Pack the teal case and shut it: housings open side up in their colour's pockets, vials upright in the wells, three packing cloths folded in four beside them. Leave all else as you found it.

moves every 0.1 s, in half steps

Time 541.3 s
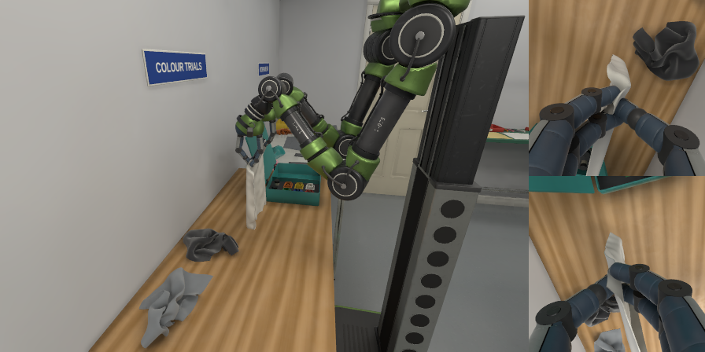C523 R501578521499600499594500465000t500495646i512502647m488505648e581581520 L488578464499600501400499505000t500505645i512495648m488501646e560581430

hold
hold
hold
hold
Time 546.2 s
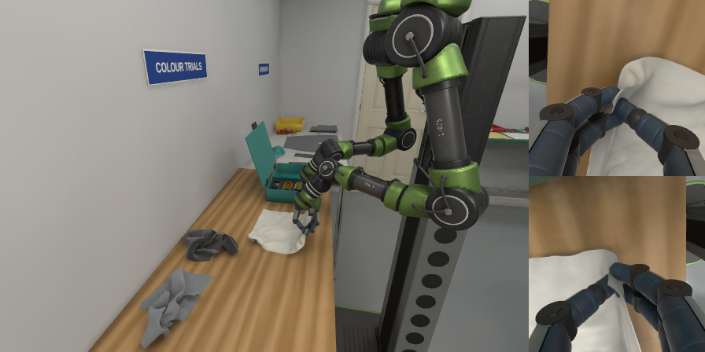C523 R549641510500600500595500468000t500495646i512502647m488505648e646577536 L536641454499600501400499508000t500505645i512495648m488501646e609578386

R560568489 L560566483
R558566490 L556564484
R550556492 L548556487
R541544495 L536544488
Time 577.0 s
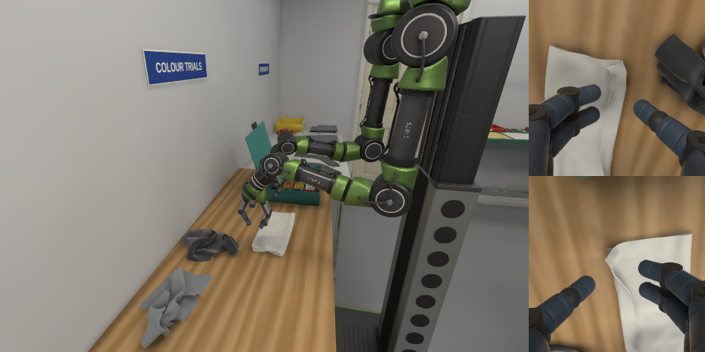C523 R505634520499600500596501472040t500471646i512528647m488528647e608585522 L491634458500600500402500518030t500524645i512477647m488477646e585585415

hold
hold
hold
hold
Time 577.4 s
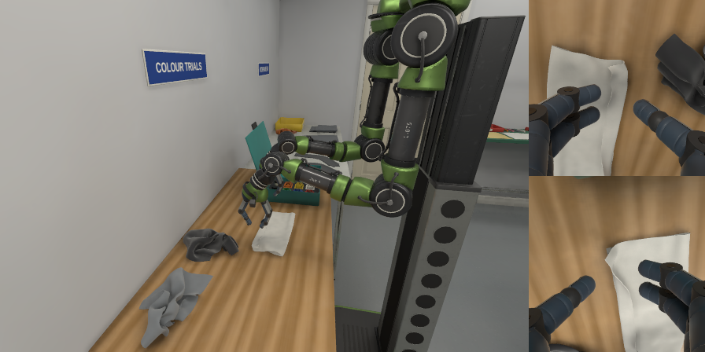C523 R505633520500600500596500472040t500471646i512528647m488528647e608585522 L491633458500600500402500518030t500524645i512477647m488477646e585585414

R505498494500506500500t500492500i500508500m500508500 L510496491500498500500t500505500i500495500m500495500
R505500488500512500500t500484500i500516500m500516500 L517494480500494500500
R504500480500522500500t500476500i500524500m500524500 L526490464498488501500
R504502473500528500500t500473500i500527500m500528500 L532488454498486501500
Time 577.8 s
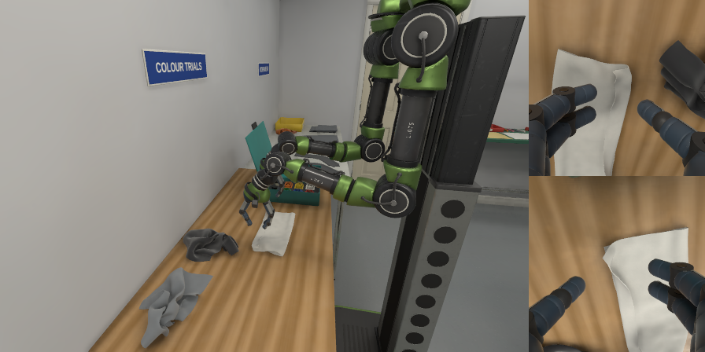C523 R506634518500600500594500466066t500458646i512541647m488541647e608585522 L493633455500600500401500515039t500528645i512473647m488473647e587585413

R505502469500532500500t500473500i500524500m500527500 L537486446500484500500
R507502468500534500500t500479500i500521500m500521500 L539484444500482500500
R507502468500534500500t500487500m500513499 L541484443500482500500
R507502468500534500500t500492499i500510499m500509499 L541484445498482501500
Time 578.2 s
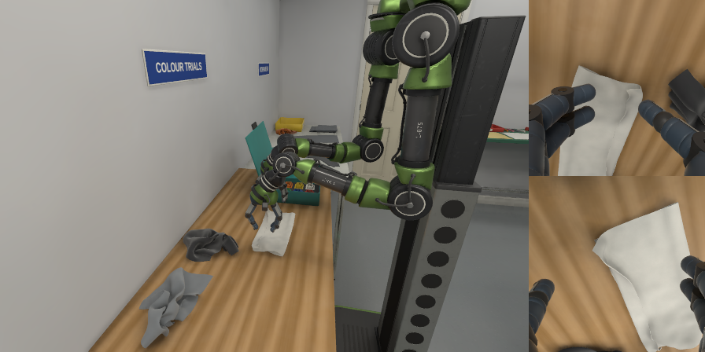C523 R506634513500600500586500448123t500429646i512569647m488569647e606585521 L500630446500600500400500505040t500529645i512472647m488472647e596585410

R505502469500534500500 L539484445498482501500
R505502469500534500500 L539484445498482501500
R505502469500534500500i500502500 L539486445500482500500
R507502468500534500500t500499500i500501500 L540486447500484500500
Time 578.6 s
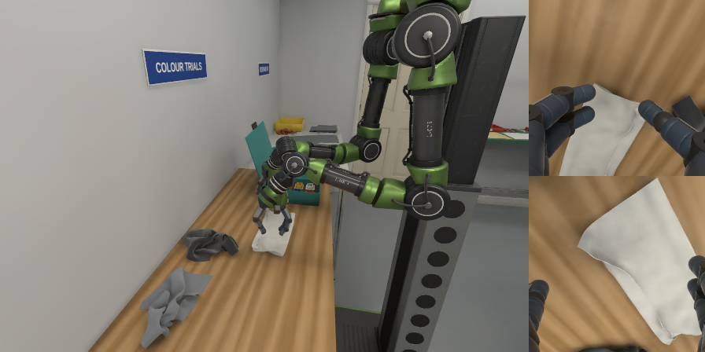C523 R507635508499600500573500432126t500426645i512574646m488575646e603585520 L506628436500600500400500495040t500529645i512472647m488472647e604583407

R507502468500532500500 L534488454500486500500
R507500468500532500500 L526488464498490501500
R505502469499534498500 L516494478
R504502467499534498500
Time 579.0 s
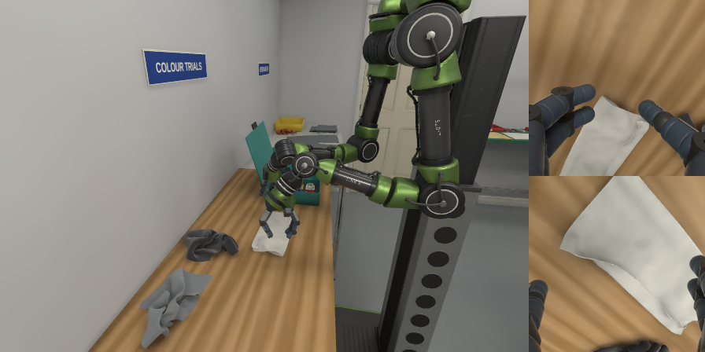C523 R508635502499600500559500419126t500425645i512574646m488575646e599585518 L511626429500600500401500488040t500529645i512472647m488472647e610582407

R505502469499534498500 L504500499500498500500
R507502468500534500500
R507502468500534500500 L503498501
R507502468500534500500
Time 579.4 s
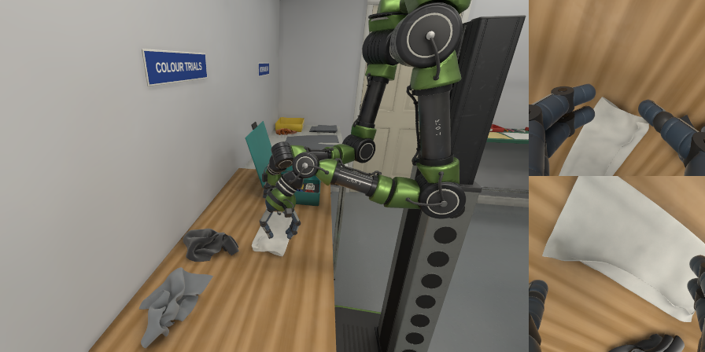C523 R508636497500600500541500409126t500425645i512574646m488575646e595584515 L511626429500600500401500487040t500529645i512472647m488472647e610582407

R506506473500532500500
R505512475500532500500
R503518478499534498500
R504520480499534498500
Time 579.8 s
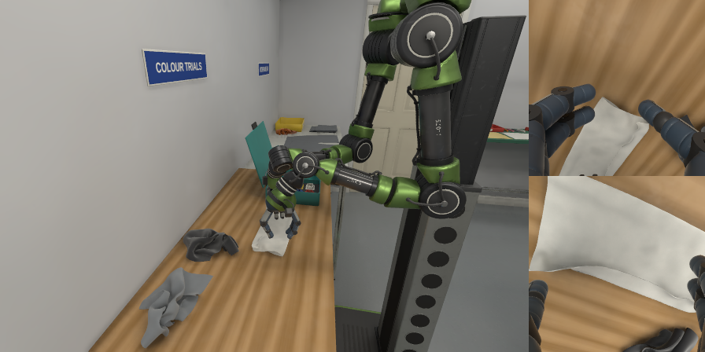C523 R509638492500600500522500402126t500425645i512574646m488575646e591583512 L511626429500600500401500487040t500529645i512472647m488472647e610582407

R505522482500534500500
R504522480500534500500
R504522480500534500500
R504522480500534500500
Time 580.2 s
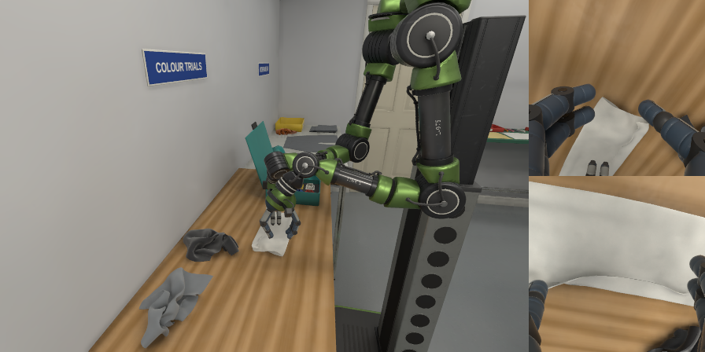C523 R509641489500600500504500400126t500425645i512574646m488575646e586581510 L511626429500600500401500487040t500529645i512472647m488472647e610582407

R505524482500532500500
R505526482500532500500
R503534484498530501500
R504544486498526501500
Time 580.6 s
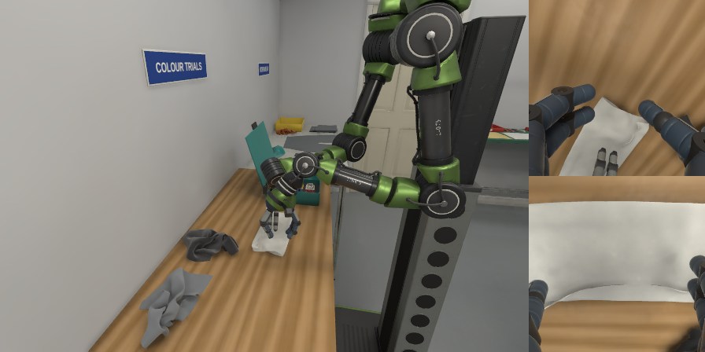C523 R510646486500600501485501401126t500425646i512574646m488575646e583580507 L511626429500600500401500487040t500529645i512472647m488472647e610582407

R503548491
R503546495500508500500
R502532499
hold
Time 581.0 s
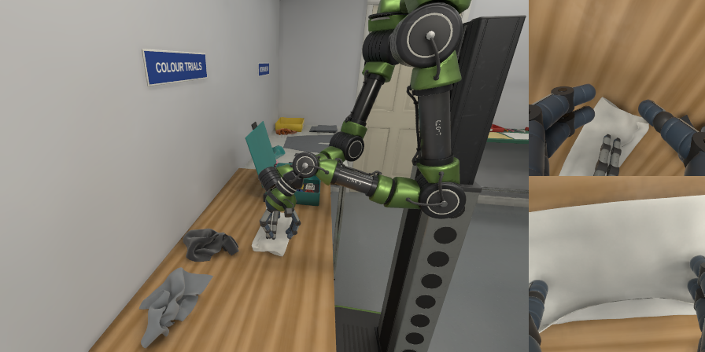C523 R510654484500600500475500403126t500425646i512574646m488575646e580579506 L511626429500600500401500487040t500529645i512472647m488472647e610582407

hold
hold
R503502501
R503508501
